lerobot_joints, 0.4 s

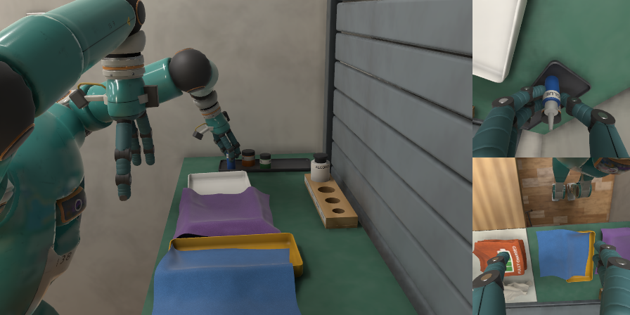R joints 152 83 -75 127 133 -100 -8, 327 -176 243, 0 0 -100, 0 100 0, 126, tips 0 -75 146, 12 74 147, -12 74 147. L joints 144 13 117 118 -82 -64 -163, 470 492 52, 33 19 -93, -51 86 0, 18, tips 0 20 145, 12 -16 146, -12 -14 146. Torso joints 337. Base. Camera 484 -841 477, 0 95 -31, 100 -1 -3
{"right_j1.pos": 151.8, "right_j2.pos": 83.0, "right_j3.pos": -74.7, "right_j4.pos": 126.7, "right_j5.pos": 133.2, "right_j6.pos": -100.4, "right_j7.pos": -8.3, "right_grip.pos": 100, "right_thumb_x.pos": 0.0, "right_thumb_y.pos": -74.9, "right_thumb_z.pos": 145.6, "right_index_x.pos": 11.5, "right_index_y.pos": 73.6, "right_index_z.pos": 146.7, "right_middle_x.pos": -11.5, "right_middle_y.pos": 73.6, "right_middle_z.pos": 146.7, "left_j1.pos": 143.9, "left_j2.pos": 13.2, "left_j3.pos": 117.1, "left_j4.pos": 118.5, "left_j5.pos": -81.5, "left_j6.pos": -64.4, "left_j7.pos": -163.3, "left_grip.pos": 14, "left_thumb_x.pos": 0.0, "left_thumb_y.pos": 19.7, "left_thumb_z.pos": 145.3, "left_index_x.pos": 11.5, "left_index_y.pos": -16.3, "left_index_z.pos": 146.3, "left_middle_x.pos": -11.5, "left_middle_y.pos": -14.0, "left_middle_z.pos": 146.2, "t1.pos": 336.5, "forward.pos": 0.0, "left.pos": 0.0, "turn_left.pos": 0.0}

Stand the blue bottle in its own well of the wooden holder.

{"right_j1.pos": 151.9, "right_j2.pos": 83.0, "right_j3.pos": -74.7, "right_j4.pos": 126.6, "right_j5.pos": 133.3, "right_j6.pos": -100.5, "right_j7.pos": -8.3, "right_grip.pos": 100, "right_thumb_x.pos": 0.0, "right_thumb_y.pos": -74.9, "right_thumb_z.pos": 145.6, "right_index_x.pos": 11.5, "right_index_y.pos": 73.6, "right_index_z.pos": 146.8, "right_middle_x.pos": -11.5, "right_middle_y.pos": 73.6, "right_middle_z.pos": 146.8, "left_j1.pos": 147.9, "left_j2.pos": 12.2, "left_j3.pos": 114.4, "left_j4.pos": 117.6, "left_j5.pos": -87.4, "left_j6.pos": -65.2, "left_j7.pos": -159.4, "left_grip.pos": 3, "left_thumb_x.pos": 0.0, "left_thumb_y.pos": 11.4, "left_thumb_z.pos": 142.4, "left_index_x.pos": 11.5, "left_index_y.pos": -10.2, "left_index_z.pos": 144.4, "left_middle_x.pos": -11.5, "left_middle_y.pos": -7.2, "left_middle_z.pos": 144.0, "t1.pos": 335.8, "forward.pos": 0.0, "left.pos": 0.0, "turn_left.pos": 0.0}
